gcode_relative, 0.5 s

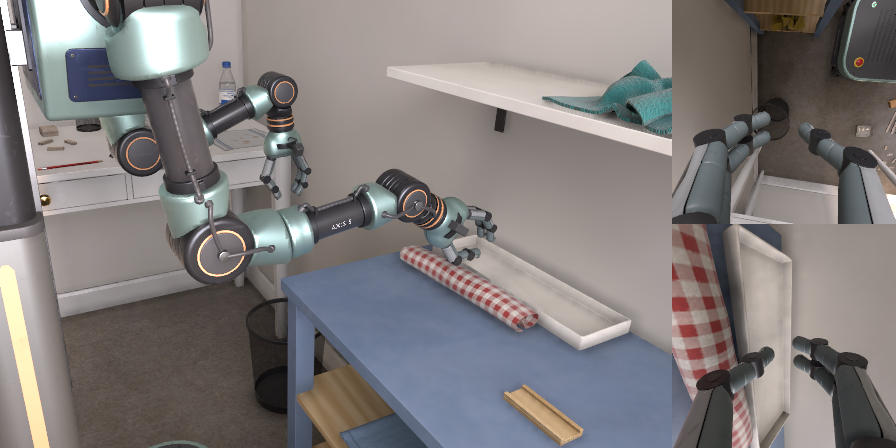R 640 -219 83, 84 4 -54, 54 3 84, 20, tips 0 -19 145, 12 17 147, -12 18 147. L 473 237 64, 10 0 -99, -99 0 -10, 30, tips 0 24 145, 12 -23 147, -12 -23 146. Base. Camera -103 -921 529, 48 78 -39, 86 -51 3

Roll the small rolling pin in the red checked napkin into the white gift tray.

T1 G91 G1 X-19.0 Y-0.6 Z-0.6 A-0.5 B18.2 C-0.9 S76.6
T1 M100 (thumb) 0.0 -28.5 0.2
T1 M100 (index) 0.0 28.2 0.0
T1 M100 (middle) 0.0 27.7 0.0
T2 G91 G1 X0.0 Y0.0 Z0.0 A0.0 B0.0 C0.0 S30.5
